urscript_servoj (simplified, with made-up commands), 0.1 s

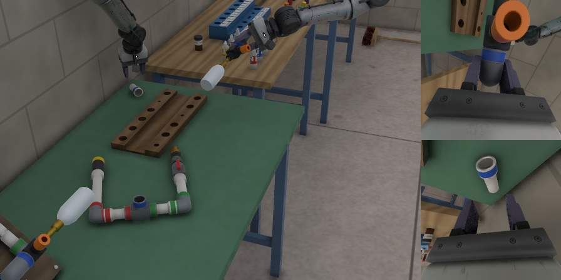R joints 6 72 -120 102 -13 -28 114, -140 -450 914, -28 3 -96, -6 -100 -1, 50. L joints 28 18 -99 109 58 -30 47, 113 -139 1046, -38 -80 -47, -28 -38 88, 34. Torso joints 639. Base. Camera 1591 -951 1730, -77 36 -53, 44 90 -3
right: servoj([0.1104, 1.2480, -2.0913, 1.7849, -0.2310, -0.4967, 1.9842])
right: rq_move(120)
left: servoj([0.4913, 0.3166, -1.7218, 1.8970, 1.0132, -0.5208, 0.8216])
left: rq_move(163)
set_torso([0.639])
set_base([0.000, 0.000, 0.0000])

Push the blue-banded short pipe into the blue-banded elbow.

right: servoj([0.0182, 1.2086, -2.0536, 1.7305, -0.3442, -0.5347, 2.0444])
left: servoj([0.6292, 0.2587, -1.7217, 1.7486, 1.3052, -0.4712, 0.6583])
left: rq_move(255)
set_base([0.000, 0.000, 0.0001])
